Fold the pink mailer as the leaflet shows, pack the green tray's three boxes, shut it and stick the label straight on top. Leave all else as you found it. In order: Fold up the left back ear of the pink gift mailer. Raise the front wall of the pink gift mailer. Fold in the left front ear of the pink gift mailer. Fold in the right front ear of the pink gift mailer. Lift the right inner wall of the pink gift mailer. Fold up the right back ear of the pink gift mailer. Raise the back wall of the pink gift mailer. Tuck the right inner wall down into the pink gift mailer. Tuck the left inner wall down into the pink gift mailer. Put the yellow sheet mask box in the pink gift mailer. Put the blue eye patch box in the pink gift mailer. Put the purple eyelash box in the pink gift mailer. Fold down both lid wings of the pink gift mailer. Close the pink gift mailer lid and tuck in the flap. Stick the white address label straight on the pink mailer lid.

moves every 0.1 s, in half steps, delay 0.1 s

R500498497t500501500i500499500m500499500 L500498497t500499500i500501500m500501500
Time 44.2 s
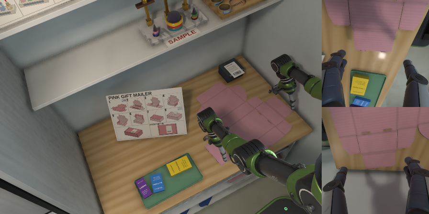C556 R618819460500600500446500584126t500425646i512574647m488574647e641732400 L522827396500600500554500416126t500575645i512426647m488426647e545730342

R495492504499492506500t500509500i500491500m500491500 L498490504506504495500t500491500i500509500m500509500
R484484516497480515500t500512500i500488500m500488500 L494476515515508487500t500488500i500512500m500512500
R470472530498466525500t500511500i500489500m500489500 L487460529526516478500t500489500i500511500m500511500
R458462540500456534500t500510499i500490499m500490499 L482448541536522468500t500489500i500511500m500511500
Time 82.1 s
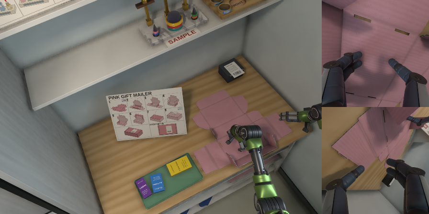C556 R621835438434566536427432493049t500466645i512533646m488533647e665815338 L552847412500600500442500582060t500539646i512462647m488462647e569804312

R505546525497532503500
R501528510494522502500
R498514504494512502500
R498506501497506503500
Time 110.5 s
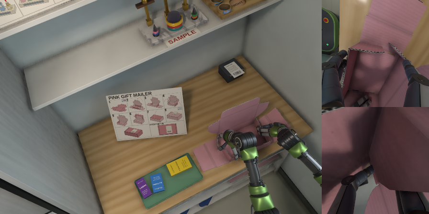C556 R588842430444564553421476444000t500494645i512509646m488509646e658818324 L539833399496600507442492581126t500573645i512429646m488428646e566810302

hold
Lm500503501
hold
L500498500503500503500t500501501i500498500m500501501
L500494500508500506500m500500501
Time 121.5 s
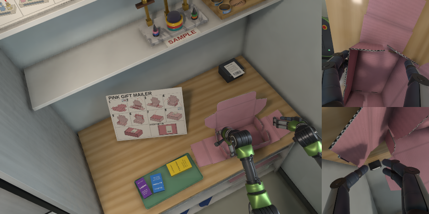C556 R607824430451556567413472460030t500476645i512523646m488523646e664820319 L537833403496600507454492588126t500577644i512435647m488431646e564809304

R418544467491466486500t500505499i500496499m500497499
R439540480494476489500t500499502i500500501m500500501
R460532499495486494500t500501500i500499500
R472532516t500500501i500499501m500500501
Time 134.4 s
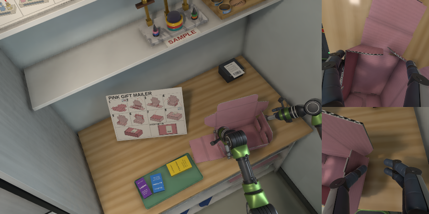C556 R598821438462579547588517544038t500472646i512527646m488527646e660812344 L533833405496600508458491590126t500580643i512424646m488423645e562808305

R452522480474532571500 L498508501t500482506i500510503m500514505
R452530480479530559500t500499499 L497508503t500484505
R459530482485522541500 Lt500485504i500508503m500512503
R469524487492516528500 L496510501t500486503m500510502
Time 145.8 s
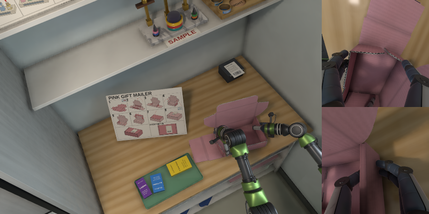C556 R584843433464574556593530519010t500485644i512509643m488514644e661817329 L532833407496600509458491590122t500571644i512432647m488432647e562807306

hold
hold
R497502497509502490500t500520491i500490496m500486495
R497506497521502475500t500515493i500494497m500489496
R498512494535504461500t500512495i500496499m500492498
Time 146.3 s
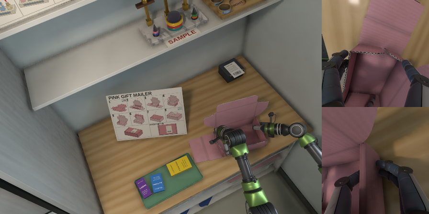C556 R584843433465574557594529520010t500485644i512509643m488514644e661817329 L532833407496600509458491590122t500571644i512432647m488432647e562807306

R498518494540504454500t500510496i500496498m500494498
R498522491532504463500t500508497i500496498m500495499
R501526492t500506498m500496499
R502534490t500506499i500493498m500496500
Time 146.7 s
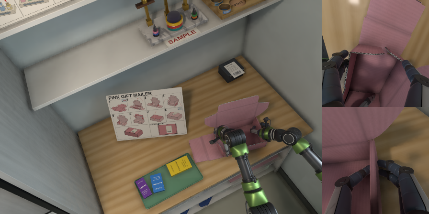C556 R584844433483567572598502521008t500487643i512512644m488512643e659818326 L532833407496600509458491590122t500571644i512432647m488432647e562807307

R501540489t500506498i500495499 Lm500501500
R501540489
Rt500506498
Rm500496499
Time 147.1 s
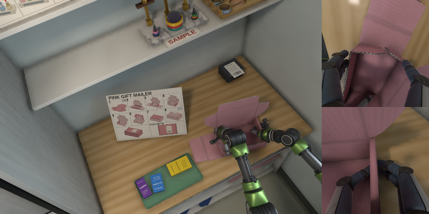C556 R584845433485568572598499521006t500489643i512511645m488512644e659818327 L532833406496600508458491590122t500571644i512432647m488433647e562807307

hold
hold
R501518492 L499504498t500497502i500499500
R501506492 L499498498t500499502i500498500m500498501
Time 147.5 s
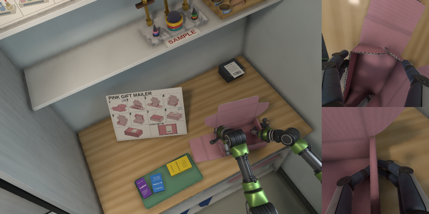C556 R584846433485569571598500521005t500489643i512512645m488512645e658818327 L532833406496600508458491590122t500571644i512432647m488433646e561807307

R502504493 L500490497t500501501i500497499m500496500
L501478494t500502501m500496500
L495460488499498498500i500498500
L486442477502494499500
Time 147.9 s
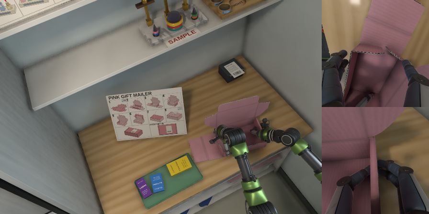C556 R584845433485568572598499521006t500489643i512512645m488512645e659818326 L532831406497600507458492590126t500573645i512429646m488429647e561807307

L468430459502488499500
R501508494 L451428442502484496500
L440438428502482496500
L440454425503484495500
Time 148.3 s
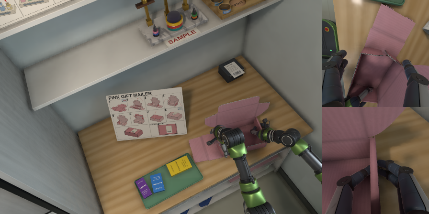C556 R584845432485567572598499521006t500489643i512512645m488512645e659818326 L526820399498600509451491587126t500573646i512428647m488428647e559807307

L458474444502488496500
L477486467
hold
hold
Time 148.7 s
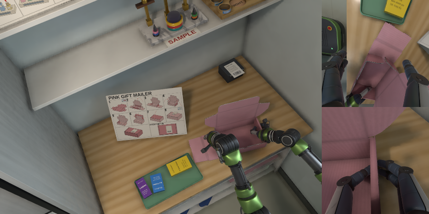C556 R584845432485567572598499521006t500489643i512512645m488512645e659818326 L519815390499600510446491583126t500573646i512428647m488428647e556808303

hold
hold
hold
Lt500501500i500499500m500499500
Lm500498500
Lt500502500i500499500
Lt500501500
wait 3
R508506501506498501500t500508497i500492498m500494498 L500500500499494496500t500496500i500504500m500505500
R516502507506494501500t500516492i500486494m500488495 L500500500499486490500t500488500i500512500m500512500
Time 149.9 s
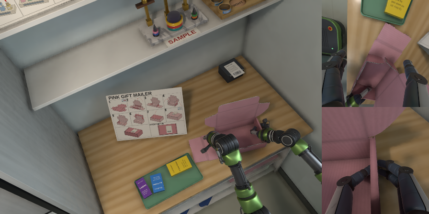C556 R584845432485567572598499521006t500489643i512512645m488512645e659818326 L519815390499600509446492583126t500575646i512426647m488426646e556808303

R526502515506488501500t500520490i500483493m500485494 L500498497499476483500m500512500
R532502523507484502500t500520489i500482492m500485494 L502498496499470477500t500489499i500511499m500511499
R535502526506482501500 L503498497497468474500t500490500i500511500m500511500
R535502526506482501500i500482492 L502498499497466474500t500489500i500511500m500512500
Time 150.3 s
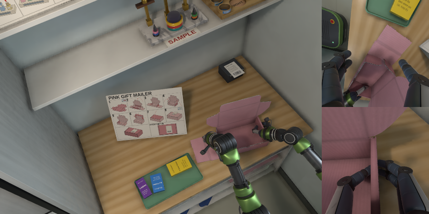C556 R587845434482567572597498526004t500490643i512511645m488510645e660818326 L519816390507599509436497577107t500563646i512439647m488440647e555807304

R532504523504482502500 L502500499497466474500t500488500i500512500m500513500
R525504518504486502500t500515492i500486494m500489495 L502500499497466474500t500489500i500511500m500512500
R517504512504490502500t500505498i500495499m500496499 L503500500497466474500t500489500i500512500m500512500
Rt500499500i500501500m500501500 L504500502497466474500t500489500i500512500m500512500
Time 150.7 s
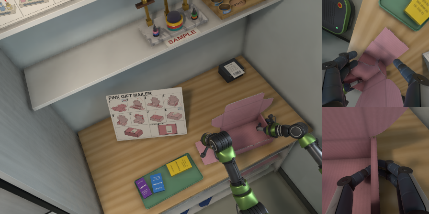C556 R592845438475567570594498535004t500490643i512511645m488510645e661818329 L520816390520597510422509562079t500549646i512453647m488454647e552805306

R504502499t500498500i500502500m500502500 L504502505496464477500t500489500i500512500m500512500
Rt500501500i500500499m500500499 L504504505496464477500t500488500i500512500m500512500
R503498497t500500499i500501500m500501500 L505506506495464478500t500489500i500505500m500505500
R503490495500500503500t500494500i500506500m500507500 L505506506494464477500t500495500i500505500m500505500
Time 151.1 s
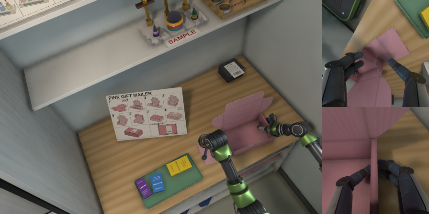C556 R593845439474567570593498536008t500487643i512513646m488512645e662818329 L520816391532594514413523545052t500536646i512467647m488468647e550803308

R507470489489500499500t500486501i500513500m500514501 L505506506494464477500i500502500m500501500
R509444482475500495500t500491502i500506501m500507501 L505504506495464478500t500495498i500506499m500506499
R513414471461500488500t500489502i500510501m500510501 L506508511498466478500t500498500i500503500m500502500
R516398463452502483500t500494501 L507512518502468480500t500495499i500503499m500503499
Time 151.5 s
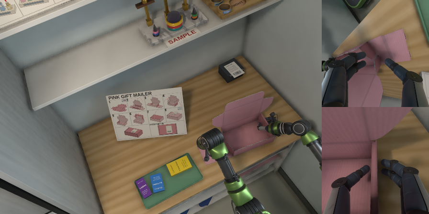C556 R593841438474570566593499537027t500477644i512522646m488522646e661817330 L521817393541589518410536525041t500530646i512471647m488472647e548802310

R516408466456502485500i500505500 L509518524503470482500t500500501i500500501m500499500
R510430471466500487500t500497500i500504500m500504500 L510518528504472483500t500501500i500499500
R487456469468496490500t500489500i500510500m500511500 L511520529504472483500i500499500
R462474461467492491500i500510500 L511520529504472483500
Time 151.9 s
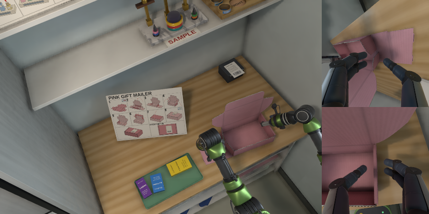C556 R596826432481586547593500536039t500471645i512528647m488527646e657813340 L523820397547584527412546509037t500527645i512473647m488474646e548801310

R436502454458492490500 L512520527506472482500
R423530452454494489500m500504500 L512520527506472482500
R423566457453500484500 L512520527507470484500
R432590465458504481500 L514520530506472485500
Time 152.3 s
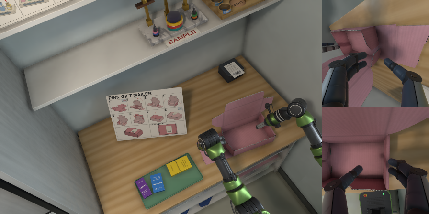C556 R587826425485595526592504539058t500462645i512537647m488537646e650808348 L525823402550578538417555496038t500528645i512473646m488473646e548801310

R454598479465506480500 L518522532504472483500
R473588489473504483500 L521520535503472485500
R488566495483502488500 L524522535503472485500
R497546497 L525522536503472485500
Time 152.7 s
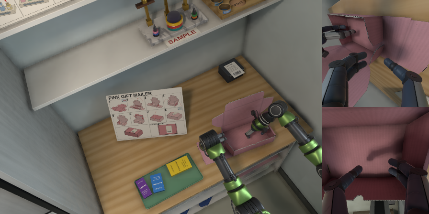C556 R578841420497600504593501536059t500461645i512537647m488538646e643802353 L527827408550572548424563484038t500528645i512473646m488473646e549802310

R500532497 L525522534504474483500
R503526497 L524522532503474485500
R502520499 L519518526504478489500
L515514521502484493500
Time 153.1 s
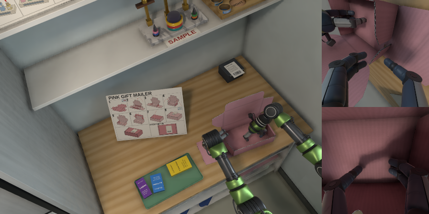C556 R577847420500600501593500536059t500461645i512538646m488538646e641801354 L531831414548567557434570474038t500528645i512473646m488473646e551802310

Rm500500501 L507508512502492496500
hold
Ri500500501
Rt500499500
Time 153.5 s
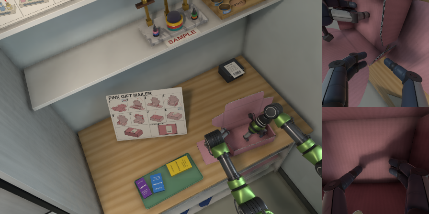C556 R577847420500600501593500536059t500462645i512538646m488538646e641801354 L533833417546565561438573470038t500528645i512473646m488473646e551802311

Rt500498501
Rm500499502
L507500505498504501500
L517500512496512501500
Ri500501501 L532498520493522501500
L546498524488528502500
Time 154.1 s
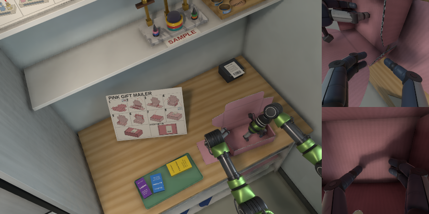C556 R577847420500600501593500536059t500461645i512538646m488538646e641801354 L534833417547565560437572471038t500528645i512473646m488473646e551801312

L554498528488528502500
L557498531490524501500
Rt500497501 L552500537500522500500
L546500545513522500500
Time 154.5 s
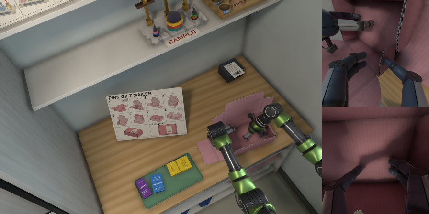C556 R577847420500600501593500536059t500462646i512538647m488538647e641801354 L542832421555569547433570476039t500529645i512473646m488473646e552795319

L528496531509516498500t500499500
Rt500497500 L502488499492504494500
L477474472479494494500
Rm500500501 L461464462481492493500
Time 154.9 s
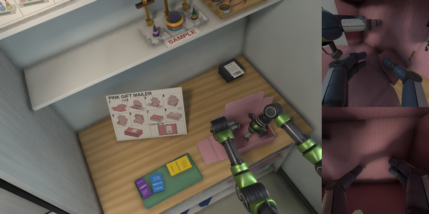C556 R577847420500600501593500536059t500461646i512538647m488538647e641801354 L548832426560567543432571485039t500528645i512473646m488473646e553792323

Ri500502501 L455456465489496493500
L448454468498498491500
L431460464499492493500t500506500i500494500m500494500
L407476450492482499500
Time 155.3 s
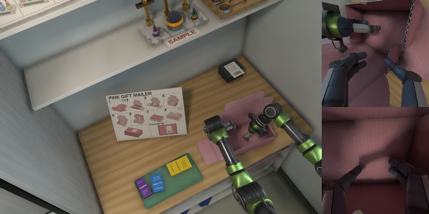C556 R577847420500600501593500536059t500461645i512537647m488538647e641801354 L541825420562568540436573477038t500528645i512473646m488473646e549790323

L391500437484470506500
L383526431480460507500
Ri500503501 L384550435481454505500
L384564448486450509500
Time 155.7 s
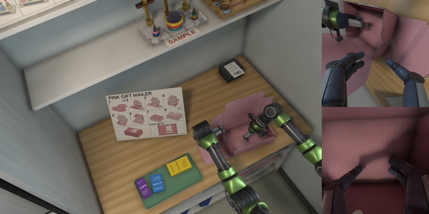C556 R577847420500600501593499536059t500461645i512537647m488538647e641801354 L524823411555571544439570463049t500534645i512467646m488468646e543792318

L397572464494446508500
Rt500497501 L419578481498442504500
L450568493500448497500
Ri500503500 L474550500501460494500
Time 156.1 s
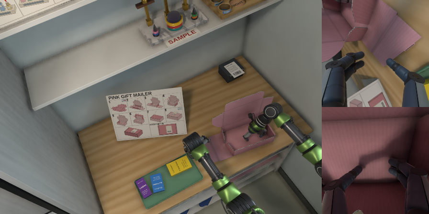C556 R577847420500600501593499536059t500461645i512538647m488538647e641801354 L505835404537575555452566442050t500534645i512467646m488467646e539796312

Rt500496500 L491530502501474494500
Rm500500501 L497516503
L500508500500492497500
hold
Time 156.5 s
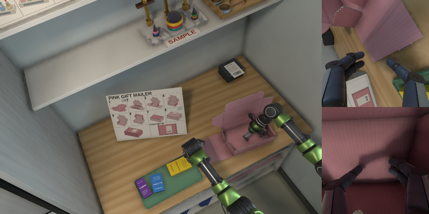C556 R577847420500600501593500536060t500461645i512538646m488538646e641801354 L502842404528574561466567434050t500534645i512467646m488467646e539798310

hold
L501500502
hold
Rt500496501
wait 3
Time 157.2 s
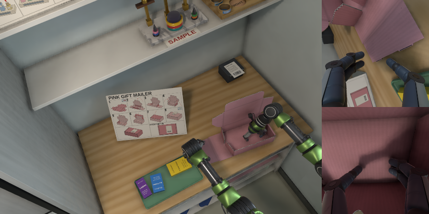C556 R577847420500600501593500536060t500461646i512538646m488538646e641801354 L502842404528574562468568434050t500534645i512467646m488467646e539798310

L501500502
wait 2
Ri500503501 L508504504
L514508504
Rt500495500 L522508508
L525504508
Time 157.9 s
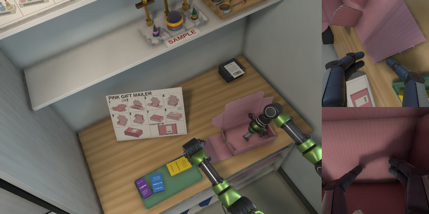C556 R577847420500600501593500536060t500461646i512538647m488538647e641801354 L503843404528574562468568434049t500533645i512467646m488467646e540798310

L521500506
Rm500500501 L517498504
L515494503
Rt500501500i500498500m500497500 L514488504
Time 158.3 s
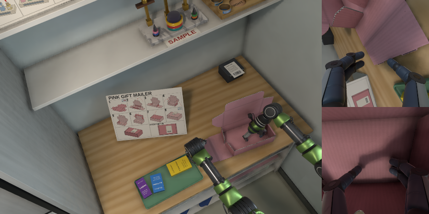C556 R577847420500600501593499536063t500460645i512540647m488540647e641801354 L504842405527574562467567434052t500536645i512467646m488467646e541799310

Rt500506500i500495500m500494500 L514482504
Rt500509499i500492499m500492499 L514476504t500495500
L517470504t500493500
Rt500508499 L522464508t500492500
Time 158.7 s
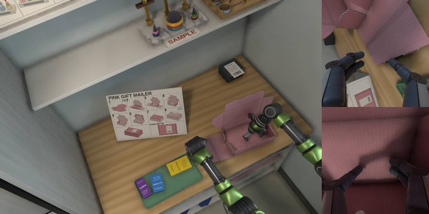C556 R577847420500600501593500536058t500463645i512538646m488539646e641801354 L505839405527574562467567434055t500539646i512467646m488467646e541799310

R505518496t500503500i500496500m500495500 L532456510t500491500
Rt500500501i500498501m500497501 L539452512
Rt500497501i500500501m500498501 L537462511t500492499
Rm500499501 L532478510t500492499
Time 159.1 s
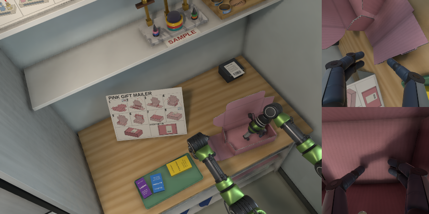C556 R577847420500600501593500536052t500468644i512536646m488537646e641801354 L509832406527574562467567433051t500535646i512467646m488467646e542798311

Rt500496501i500501501 L520494509
Rt500495501m500500501
Lt500498500
L507504505502500499500t500501500
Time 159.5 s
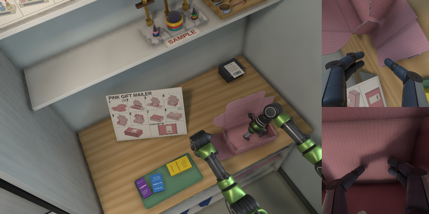C556 R577847420500600501593500536052t500467645i512535646m488536646e641801354 L512830407528574561467567433045t500529645i512467646m488467646e543798312

Rm500501501 Lt500505500
Ri500503501
hold
L499500498
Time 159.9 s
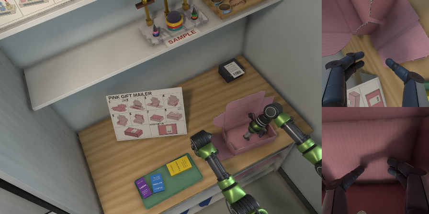C556 R577847420500600501593500536052t500466645i512535646m488536646e641801354 L512830408528574562468568434048t500533645i512467646m488467646e544798312

Rt500495501
L499500498
L499498498
hold
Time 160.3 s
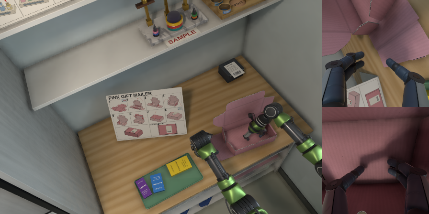C556 R577847420500600501593500536052t500466645i512535646m488536646e641801354 L512830407528574562468568434049t500533645i512467646m488467646e543798312

hold
hold
L474514491
L449528483
L441548479
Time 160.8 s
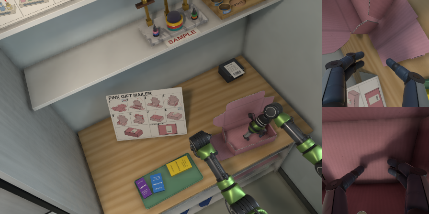C556 R577847420500600501593500536052t500466645i512535646m488536646e641801354 L510831407528574562468568434049t500533645i512467646m488467646e543798312

L455558483
L480556491
L499546498
L515528503
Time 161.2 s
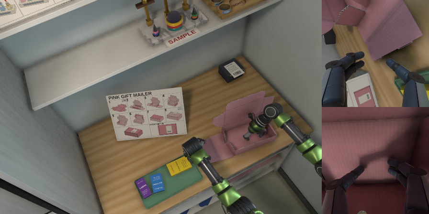C556 R577847420500600501593500536053t500466645i512535646m488536646e641801354 L502840404528573562468568434049t500533645i512467646m488467646e540798310

L525514508
L530502508
L529498510500498500500t500497500i500504500m500504500
L522496508494482499500t500501500i500505500
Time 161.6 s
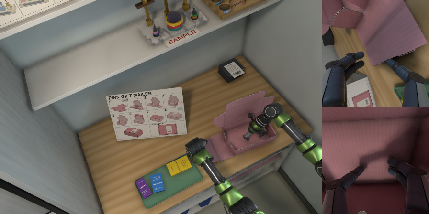C556 R577847420500600501593500536053t500466645i512535646m488536646e641801354 L506842405527574562468568434050t500534645i512467646m488467646e542799309

L514496507490462498500m500504500
L505492503487438497500t500499500i500501500m500500501
L501492502489420499500t500494500i500502500m500502500
L500492500493410501500t500489499i500505499m500506499
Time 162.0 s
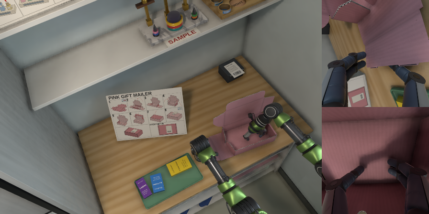C556 R577847420500600501593500536053t500466645i512535646m488536646e641801354 L508842406513577563485564425046t500533645i512471646m488470647e544800310

L500492500498406501500t500486497i500509498m500509498
L499486498504404499500
L504476502511406494500t500503502i500498501m500500501
L509456505519406482500t500508503
